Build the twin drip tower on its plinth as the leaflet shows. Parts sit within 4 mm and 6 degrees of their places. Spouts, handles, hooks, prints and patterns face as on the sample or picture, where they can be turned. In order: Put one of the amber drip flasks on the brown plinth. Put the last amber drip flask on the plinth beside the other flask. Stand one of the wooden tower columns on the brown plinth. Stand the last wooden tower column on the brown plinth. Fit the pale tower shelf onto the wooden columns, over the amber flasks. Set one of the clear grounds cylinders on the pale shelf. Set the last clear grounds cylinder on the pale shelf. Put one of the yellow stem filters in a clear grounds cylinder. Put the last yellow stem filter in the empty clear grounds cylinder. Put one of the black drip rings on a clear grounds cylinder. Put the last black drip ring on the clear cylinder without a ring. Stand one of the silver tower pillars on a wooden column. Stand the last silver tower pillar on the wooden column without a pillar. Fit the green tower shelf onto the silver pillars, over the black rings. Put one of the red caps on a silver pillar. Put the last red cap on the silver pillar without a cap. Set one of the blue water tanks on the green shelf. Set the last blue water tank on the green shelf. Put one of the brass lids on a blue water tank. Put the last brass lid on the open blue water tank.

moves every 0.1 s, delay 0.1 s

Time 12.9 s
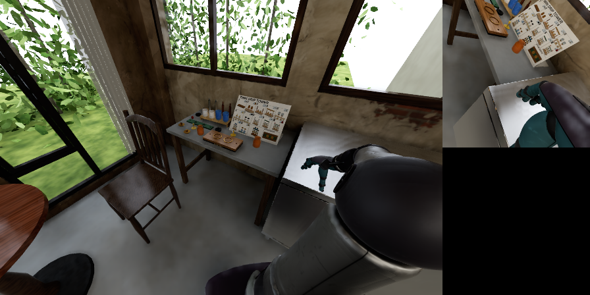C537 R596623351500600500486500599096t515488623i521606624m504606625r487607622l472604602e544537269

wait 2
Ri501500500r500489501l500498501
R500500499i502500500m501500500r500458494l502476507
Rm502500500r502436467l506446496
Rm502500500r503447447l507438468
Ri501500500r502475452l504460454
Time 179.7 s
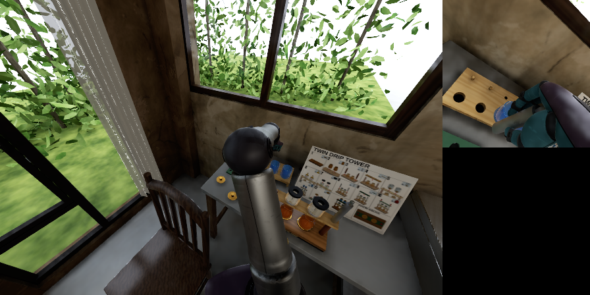C537 R566635398500600500566500575014t516531624i523560625m506559625r490543556l478542551e511550303

R503481427499519500500
R503482427499519500500
R503484428499519500500
R503487429499519500500e483492447
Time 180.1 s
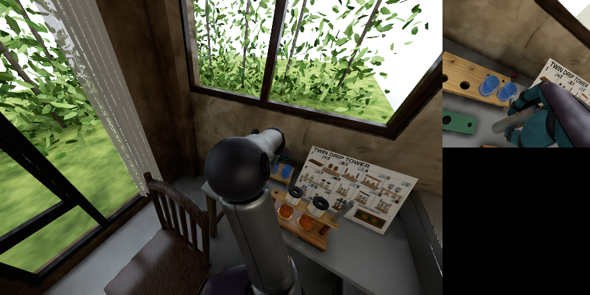C537 R567629375500600500581500559014t516531624i523560625m506559625r490543556l478542551e505544285

R503492438499516500500e483497456
R502498451500513500500e484501468
R502501468500509500500
R501501483
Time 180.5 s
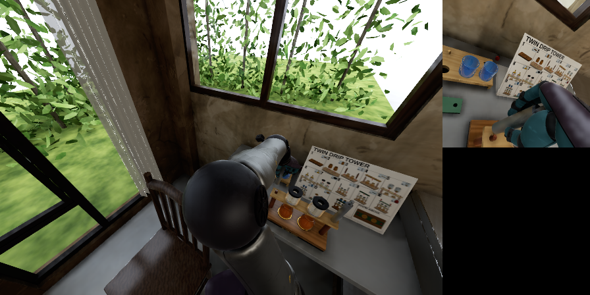C537 R567628358499600500589501546014t516531624i523560625m506559625r490543556l478542551e501543274

R501500493
hold
R501499499499500500500
hold
hold
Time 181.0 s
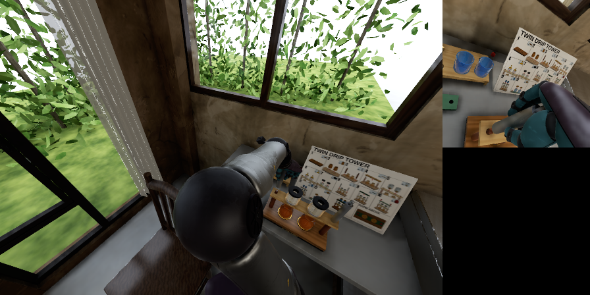C537 R567628356499600500590501543014t516531624i523560625m506559625r490543556l478542551e499544272

R502508499
R503516499t500521492
R503522498500500501500
R502523499
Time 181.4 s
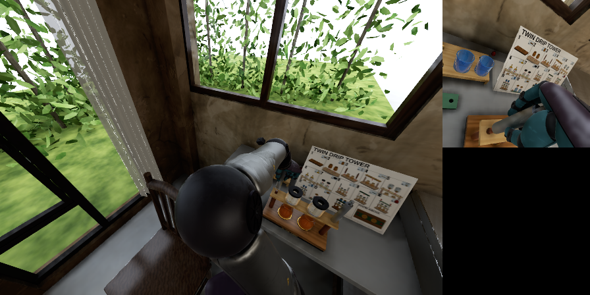C537 R567631356499600500590501543014t515531624i523560625m506559625r490543556l478542551e499544274

R501518499
R501514499
R501512499
R501512499
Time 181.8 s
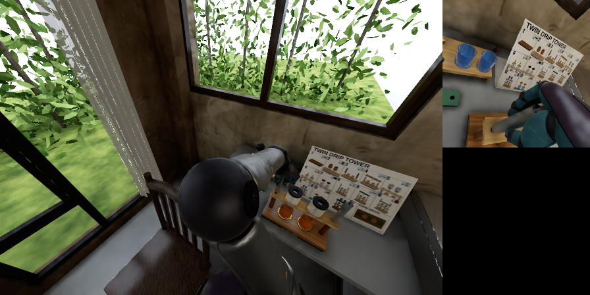C537 R568637355499600500590501543014t515531624i523560625m506559625r490543556l478542551e499545277

R501515499
R500517499
R500518498
R500517498
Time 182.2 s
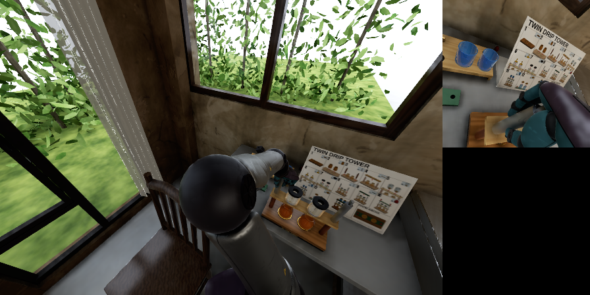C537 R568641356499600500590501543014t515530624i523560625m506558625r490543556l478542551e499545280

R500515498t503522493
R500513498
R500509498
R500505498
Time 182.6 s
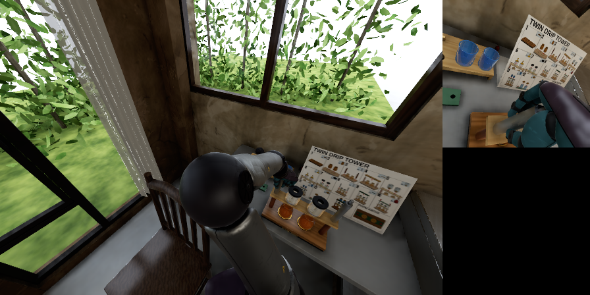C537 R568642356499600500590501544013t513529624i523558625m506557624r490543556l478542551e499546281

R500502498
R500501498
hold
hold
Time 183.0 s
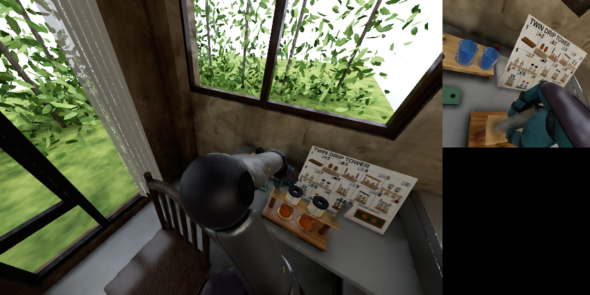C537 R568641356499600499590501544014t513530624i523559625m506558625r490543556l478542551e498545280

hold
Rt503517495i499492498m500492497
R500501498t501506499i500497499m500497499
R500500498t500499500i500501500m500501500
R500499499t500497500i499503500m500503500
R500494499t500495500i500505500m500505500
R501486499t501492500i500511500m500513500r500498504l500498504
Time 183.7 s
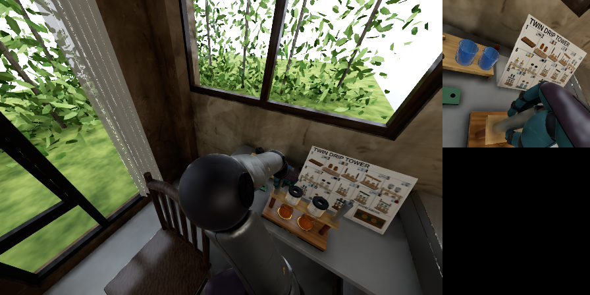C537 R568641355499600499590501543019t513527624i523561625m506560625r490543556l478542551e498545279

R501473499t502495500r500499503l500499503
R501460499t502499500i500506500m500507500r500498507l501498506
R501449499r500500504
R501444499r500500504l500500503
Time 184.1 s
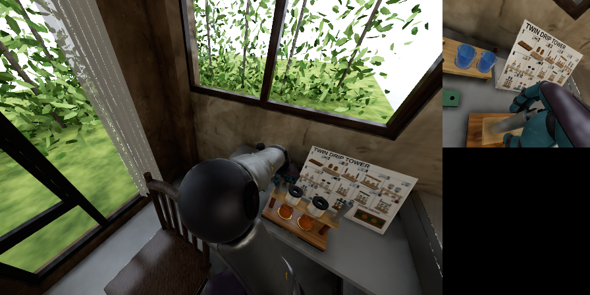C537 R568632355499600500590501543034t515522624i524571625m506571625r490541561l478540556e500544272

R501451499r500500502l500500502
R501462499r500500502l500500502
R501477499
Rr500500502
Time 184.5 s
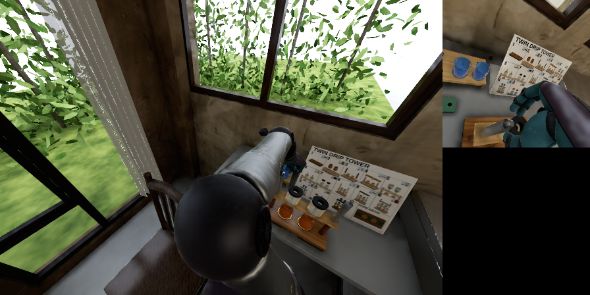C537 R568617356499600500590501543033t515523624i524571625m506571625r490541564l478539558e500543268

Rr500499501
Rr500499501
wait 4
R502501500
hold
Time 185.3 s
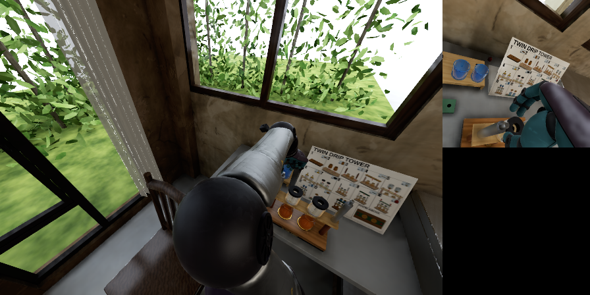C537 R568614355499600500590501543033t515523624i524571625m506571625r490540566l478539559e500543267

hold
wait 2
Rt500499501i500502501
Rt500492501i500510502m500505501r500499505l501499501
Rt500479502i499521502m499517502r499501525l502496513
